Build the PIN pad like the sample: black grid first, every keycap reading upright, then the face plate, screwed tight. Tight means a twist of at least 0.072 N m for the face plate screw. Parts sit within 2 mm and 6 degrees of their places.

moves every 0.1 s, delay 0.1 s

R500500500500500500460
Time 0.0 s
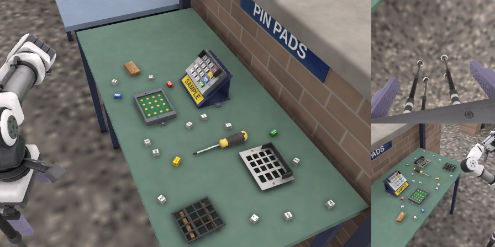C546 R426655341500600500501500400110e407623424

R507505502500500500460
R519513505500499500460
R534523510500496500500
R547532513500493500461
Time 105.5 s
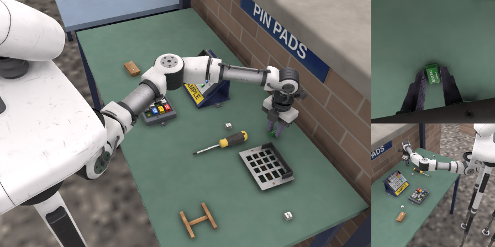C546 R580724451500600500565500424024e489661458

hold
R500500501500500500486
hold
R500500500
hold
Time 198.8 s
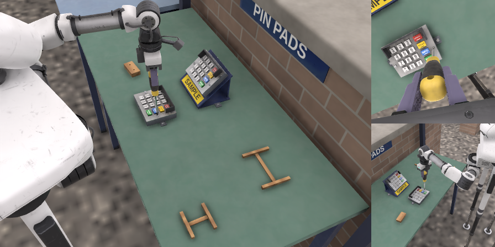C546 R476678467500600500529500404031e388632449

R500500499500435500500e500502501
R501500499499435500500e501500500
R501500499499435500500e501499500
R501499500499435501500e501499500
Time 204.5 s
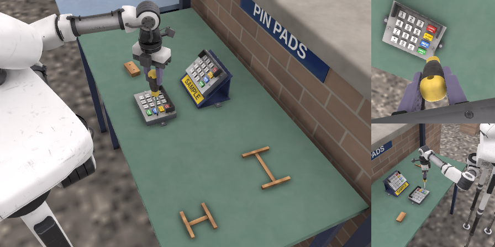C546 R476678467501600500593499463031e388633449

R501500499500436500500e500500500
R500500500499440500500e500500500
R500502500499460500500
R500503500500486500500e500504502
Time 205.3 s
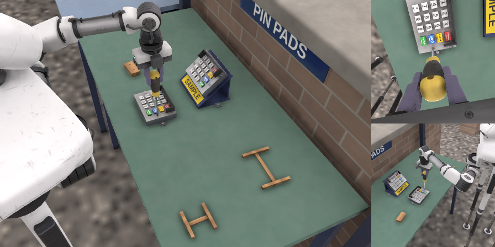C546 R476678467500600500594500534031e388637452

R499502500500566500500e501510504
R499502501500566500500e499499499
R499502501500566500500e500502501
R500502501501566500500e500498499
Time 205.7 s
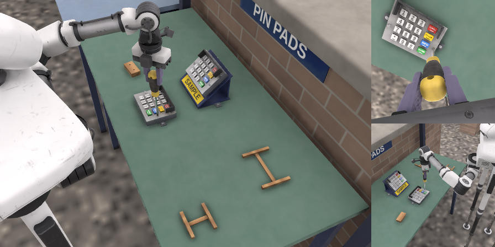C546 R476678467501600500586499448031e389641454

R500502501501566500500e501499500
R500502501501566500500e501499500
R500502501501566500500e501501501
R500502501501566500500e502501501
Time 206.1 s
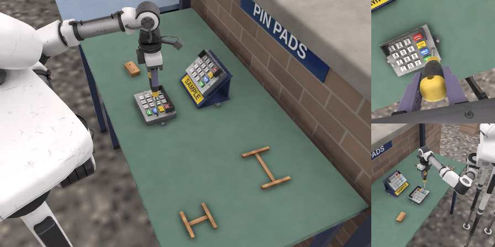C546 R476678467501600500513500401031e389641453

R501502501501566500500e501498500
R501502501501566500500e502503502
R501502501501566500500e502500501
R501502500501566500500e502503502
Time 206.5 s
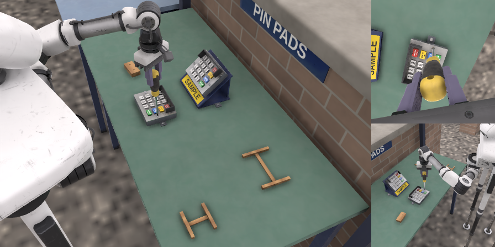C546 R476678467500600499431500427031e389641454

R501502500501566500500e500497499
R501502500501566500500e501502501
R500502500500566500500e500498499
R501502500500566500500e501501501
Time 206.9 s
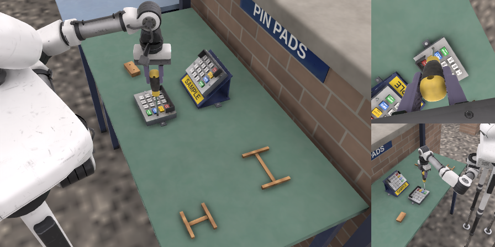C546 R476678467500600500400500507031e390641454

R500502500501566500500e500500500
R500502499501562500500e502507503
R500502500500542500500
hold
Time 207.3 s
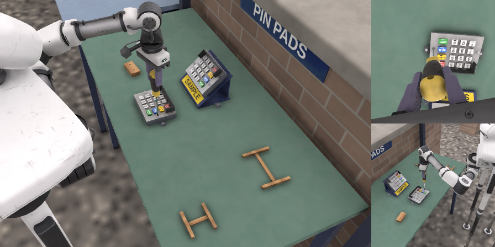C546 R476678467500600500442500581031e390642454

hold
R500502500500501500500
hold
R500500500
R500499500
R500498500500487500500e499492497
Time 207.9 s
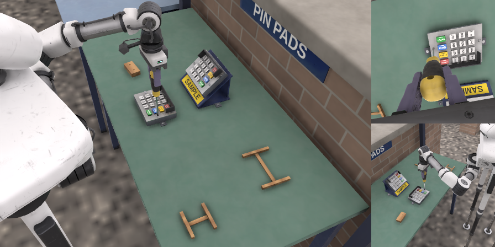C546 R476678467500600500455500589031e390644455

R500498500500463500500e497481492
R500498501500444501500
R500500501500437501500e497472487
R500500501500436500500e497481490
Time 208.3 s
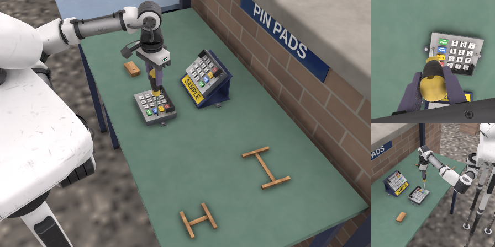C546 R476678467500600500423500563031e389638453

R499500501500435500500e497489493
R499499500500435500500e499500499
R499500500499435500500
R499500500500435500500e498501500
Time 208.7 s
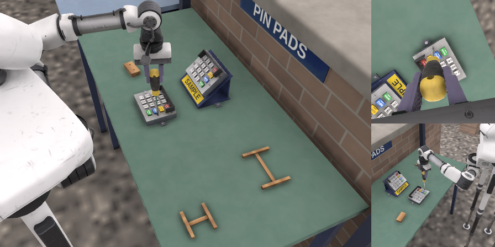C546 R476678467500600500402500480031e389633450

R499500500500435500500e498499499
R499500500499435500500e499501500
R499500500499435500500e500503501
R500500499500435500500e500501500
